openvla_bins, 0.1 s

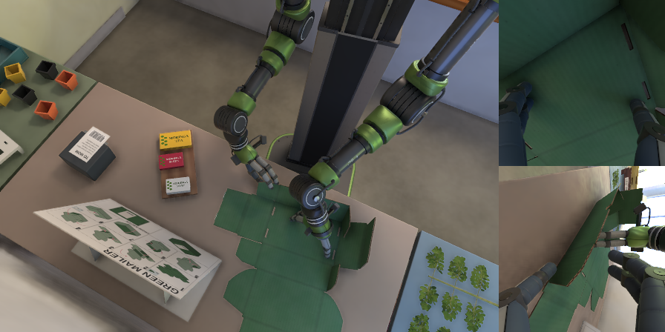R 54 52 1098, 59 79 16, 33 -6 -94, 70, tips 0 -44 146, 12 43 146, -12 43 147. L 189 213 1077, -1 43 90, 61 72 -34, 126, tips 0 76 145, 12 -75 146, -12 -75 147. Base. Camera 1936, 1 -44 -90

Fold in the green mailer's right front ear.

140 131 123 128 128 128 142 128 128 128 128 128 128 128 128 128 128 128 128 128 128 128 239 128 127 129 128 128 128 128 129 128 128 128 128
